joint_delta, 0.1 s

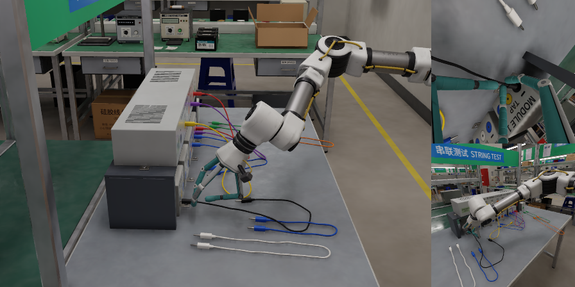R joints 108 8 -116 80 64 -59 86, 834 59 813, 57 -1 -82, 82 -1 58, 11, tips 0 -16 168, 9 5 197, -8 4 196. Torso joints 223. Base. Camera 736 1152 1460, 4 -92 -40, -100 -4 0

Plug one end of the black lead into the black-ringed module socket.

R500500500500500500500489t500500500i488494495m512494495 B500500500
